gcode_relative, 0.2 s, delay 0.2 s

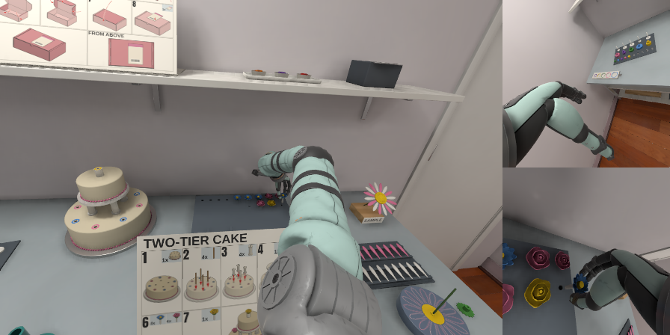R 214 -826 92, -20 5 -98, -27 -96 0, 30, tips 13 17 104, 20 60 105, 5 60 105. L 408 364 507, 0 0 -100, -100 0 0, 81, tips 13 10 103, 18 -89 104, 3 -90 105. Base. Head -66 27. Camera 76 -85 616, 32 -81 -48, -91 -41 8

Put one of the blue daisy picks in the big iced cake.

T1 G91 G1 X0.5 Y0.1 Z40.6 A0.3 B0.2 C-3.1 S27.8
